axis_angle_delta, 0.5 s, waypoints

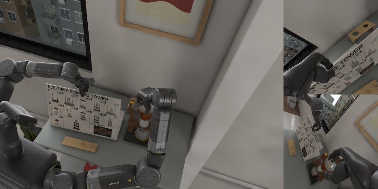R 452 -367 1193, 4 1 -100, 65 76 4, 40, tips 15 19 125, 24 75 126, 6 75 126, -10 40 66, -21 40 59. L 499 -5 1022, -22 -3 -97, -97 -12 23, 0, tips 15 -41 124, 22 -54 125, 8 -52 125, -10 -43 56, -22 -42 51. Base. Camera -161 -559 2037, 61 21 -76, 42 -90 9

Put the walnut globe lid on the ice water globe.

right position: -2.9 -0.4 0.0; rotation: 0.50 0.82 0.26 0.4; gripper: 4.0; thumb: 0.0 0.0 0.0; index: 0.0 0.0 0.0; middle: 0.0 0.0 0.0; ring: 0.0 0.0 0.0; little: 0.0 -0.1 0.1
left position: 3.9 0.5 -1.6; rotation: -0.12 0.99 0.01 6.0; thumb: 0.4 -2.8 -1.3; index: -0.2 1.2 -0.5; middle: -0.3 1.4 -0.8; ring: 0.0 0.0 0.0; little: 0.0 0.0 0.0
base: 0.0 0.0 0.0
